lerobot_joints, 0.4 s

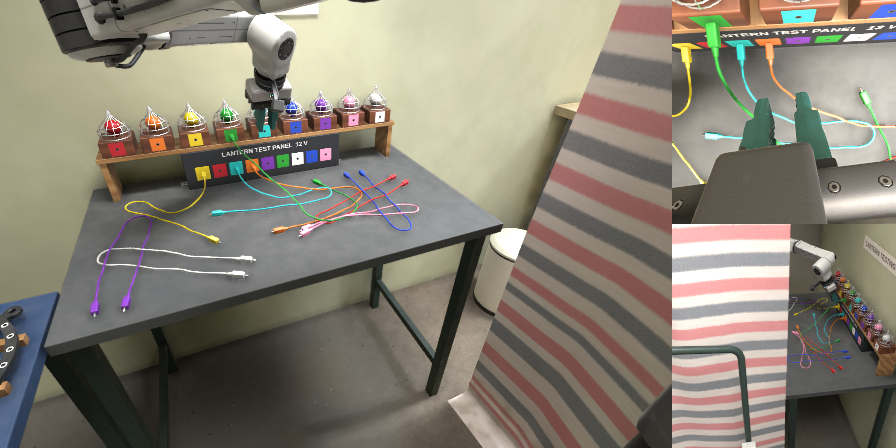R joints -54 78 97 107 -52 -74 -65, 845 9 1017, 44 6 -90, 14 -99 0, 22. Torso joints 554. Base. Camera -33 187 1309, 76 -33 -56, -39 -92 1
{"j1.pos": -54.4, "j2.pos": 77.9, "j3.pos": 97.3, "j4.pos": 106.8, "j5.pos": -52.3, "j6.pos": -74.4, "j7.pos": -65.4, "grip.pos": 23, "t1.pos": 553.9, "forward.pos": 0.0, "left.pos": 0.0, "turn_left.pos": 0.0}

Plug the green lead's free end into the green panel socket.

{"j1.pos": -38.6, "j2.pos": 71.8, "j3.pos": 96.0, "j4.pos": 104.1, "j5.pos": -48.0, "j6.pos": -87.5, "j7.pos": -87.7, "grip.pos": 23, "t1.pos": 553.0, "forward.pos": 0.2, "left.pos": 0.0, "turn_left.pos": 0.0}
